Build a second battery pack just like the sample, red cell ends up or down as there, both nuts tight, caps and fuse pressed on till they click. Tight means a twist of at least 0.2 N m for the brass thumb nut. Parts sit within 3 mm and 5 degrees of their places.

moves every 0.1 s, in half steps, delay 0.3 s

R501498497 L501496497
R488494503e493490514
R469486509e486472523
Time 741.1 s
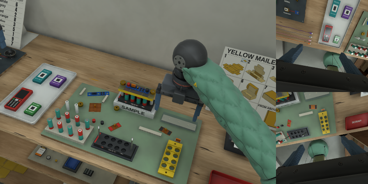C544 R539652383500600500594500466109e606651291 L371648460500600500594500466110e284646385

R445482519500502500500e477442532
R427486527500506500460e469422535
R421490530502514499460e463414536
R428494529503528501460e462416532
R424494531501536502462e455418537
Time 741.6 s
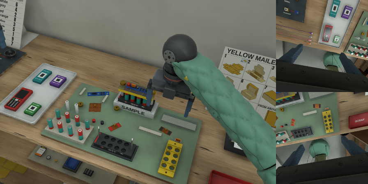C544 R530650387500600499594500465099e603644294 L371647460500600500594500466110e284646385

R418494531501536502500e449440553
R409496535503536501500e444464568
R402498540501534502500e438476579
R399504539500532500500e435480581
R405512537502534499500e437486575
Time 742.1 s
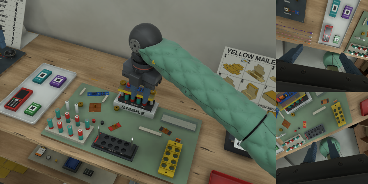C544 R508649396500600500580499441031e592621303 L371648460500600500594500466110e284646385

R410522535503536501500e439492570
R421530530501536502500e444498562
R431542526501530502500
R434558524503522501500
R442574523502512499500
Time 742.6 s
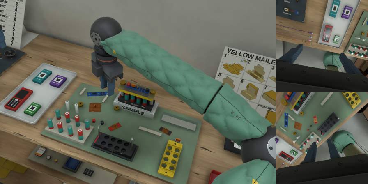C544 R482654407500600500557499418031e576615321 L371648460500600500594500466110e284646385

R448588521
R459596516501500502500
R473600508e484572544
R482600504e488572538
R490594502e492560527
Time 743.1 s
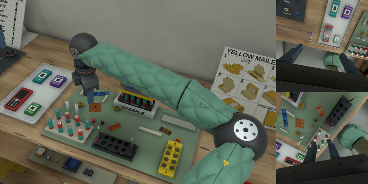C544 R466673414501600500545500410031e565619334 L371648460500600500594500466110e284646385

R496578500
R499554498
R501528497
R501508497
R501498497
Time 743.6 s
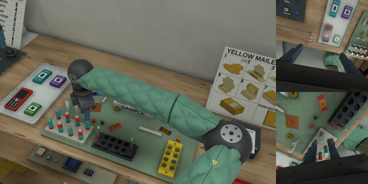C544 R462698416500600500545500411031e564634341 L371648460500600500594500466110e284646385

hold
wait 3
R502494495
hold
hold
hold
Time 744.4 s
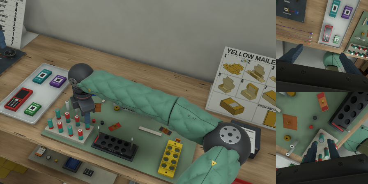C544 R462700416500600500545500411031e565636341 L371648460500600500594500466110e284646385

R500510500
R500524500
R500526500
R500520500
R499510498
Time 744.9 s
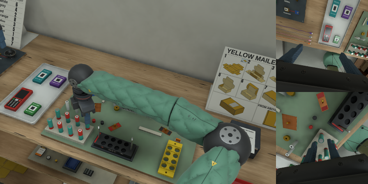C544 R462703416500600500545500411031e565637342 L371648460500600500594500466110e284646385

hold
hold
R503498497500500500468
hold
hold
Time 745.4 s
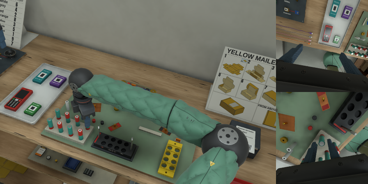C544 R462706416500600500545500411031e564639342 L371648460500600500594500466110e284646385

hold
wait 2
R499476498
R503456497
R519440489e506476489
R539438479e522476475
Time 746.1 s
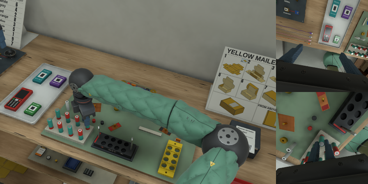C544 R462706416500600500545500411016e565639342 L371648460500600500594500466110e284646385

R564446466e540486461
R579468457e556498447
R586484456e557506445
R588492457e558512442
R587500455e555516441
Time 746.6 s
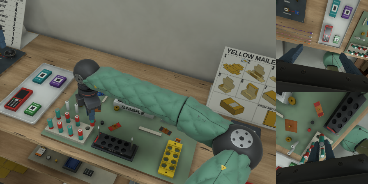C544 R470693412500600500545500411016e571632335 L371647460500600500594500465110e284646385

R587506454e552518440
R578516458
R562524467
R535530480
R515528494
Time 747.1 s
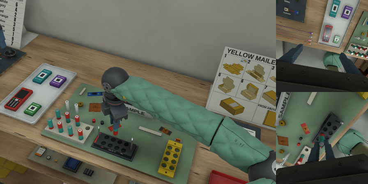C544 R493692400500600500545500411016e588634316 L371648460500600500594500466110e284646385

R502516499
hold
hold
hold
R503502497
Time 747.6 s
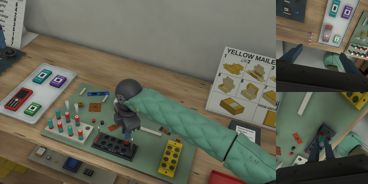C544 R502699396500600500545500411016e594639310 L371648460500600500594500466110e284646385

R501510497
R501512497
R501512497
R501510497
R501510497
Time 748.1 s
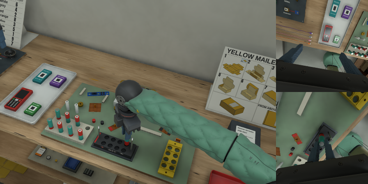C544 R502700396500600500545500411016e594639309 L371647460500600500594500466110e284646385

hold
hold
hold
R501498497500500500514
R501498497500500500505
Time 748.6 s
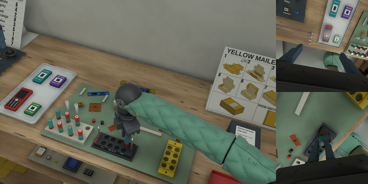C544 R502703396500600500545500411016e594641310 L371648460500600500594500466110e284646385

hold
hold
hold
hold
hold
hold
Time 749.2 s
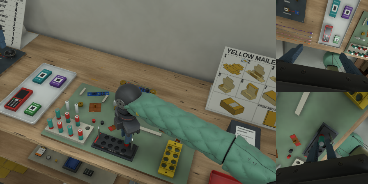C544 R502704396500600500545500411021e594641310 L371648460500600500594500466110e284646385

R499478498
R495458498e491482508
R474450500e479474522
R448454505500500500511e465478544
R424464511e452480560
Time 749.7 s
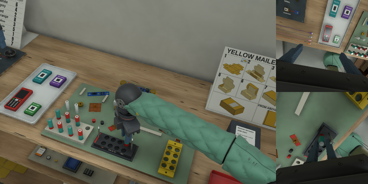C544 R502702396500600500545500411021e594641310 L371648460500600500594500466110e284646385

R413480511e446486567
R407490512e442492571
R405496513e439494570
R406502510
R408508509
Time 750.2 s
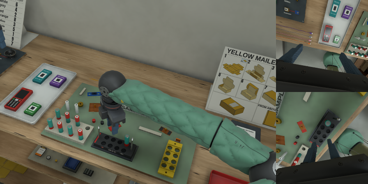C544 R487692398500600500545500411032e585633320 L371648460500600500594500466110e284646385

R420518511
R438526507
R464530503
R487528499
R497516497
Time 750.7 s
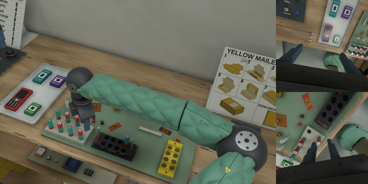C544 R462695402500600500545499411032e569632336 L371648460500600500594500466110e284646385

R501502497
hold
hold
R499510498
R502522499e493514509
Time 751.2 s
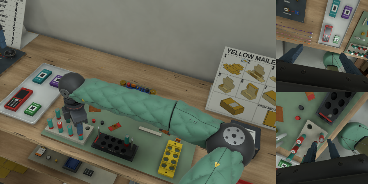C544 R457700403500600500545500411032e566635340 L371647460500600500594500466110e284646385

R502524499
R501518497
hold
R501500497
R501498497502500499468
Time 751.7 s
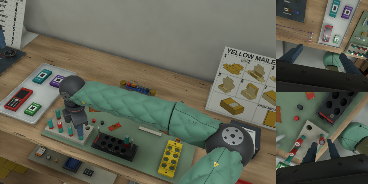C544 R457704403500600500545500411032e566636341 L371648460500600500594500466110e284646385

hold
hold
hold
hold
hold
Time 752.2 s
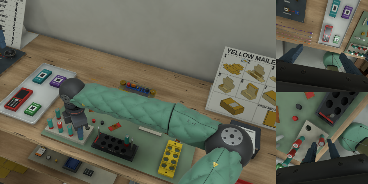C544 R457706403500600500545500411019e566637341 L371648460500600500594500466110e284646385

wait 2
R501476497
R503450497
R507426497
R514410496
R530408494e510464478
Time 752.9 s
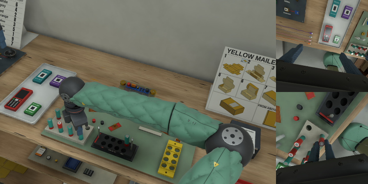C544 R457703403500600500545500411016e566636340 L371648460500600500594500466110e284646385

R549414492e523468468
R572434490e539486459
R588458488e549500452
R599484487e554514448
R599504487e556524447
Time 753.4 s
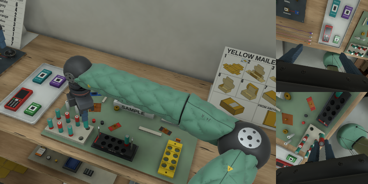C544 R465681402500600501545501411016e570626334 L371647460500600500594500466110e284646385

R590534487e549538457
R575556487e540544467
R549572492e528546484
R528576494e514544498
R512560497
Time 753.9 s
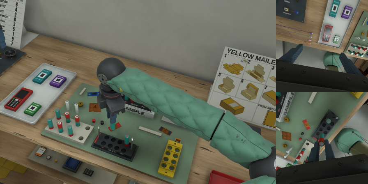C544 R490683399500600500545500411016e585629318 L371647459500600500594500466110e284646385

R503540497
R499518498
hold
R501498497
hold
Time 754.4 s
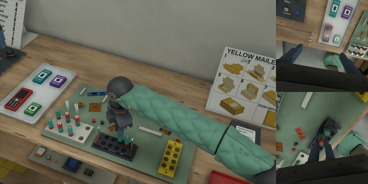C544 R495699399501600500545500411016e590638315 L371648460500600500594500466110e284646385

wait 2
R499502498
R499508498
R501510497
R501510497
R501510497
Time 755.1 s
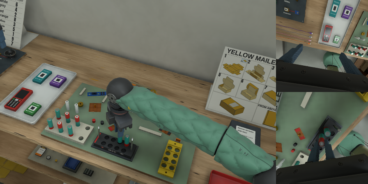C544 R495700399500600500545500411016e590638315 L371648460500600500594500466110e284646385

R501510497
hold
hold
hold
R501498497501500502515
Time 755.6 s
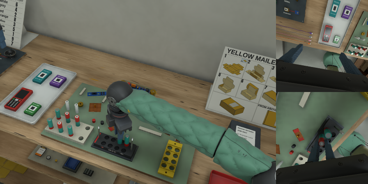C544 R495704399500600500545500411016e590640316 L371648460500600500594500466110e284646385

R501498497501500502505
hold
hold
hold
hold
hold
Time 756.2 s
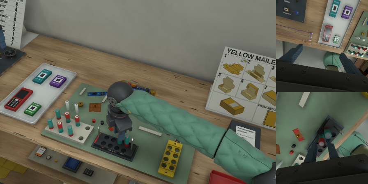C544 R495704399500600501545501411021e590641315 L371648460500600500594500466110e284646385

hold
R501476497
R495456498
R469448503e474474526
R440452508500500500511
R416464512
R408480514 L501498497
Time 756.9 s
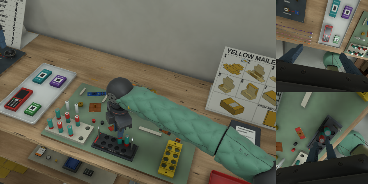C544 R494698399500600501545501411021e590639315 L371648460500600500594500466110e284646385

R404492515e431488572
R404496515e426492571
R403500514500500500500e427498569
R403508512
R412518512
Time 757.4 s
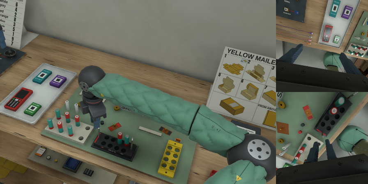C544 R470692403500600500545500411021e576632330 L371648460500600500594500466110e284646385

R430526509
R457530506
R483528501
R498518496
hold
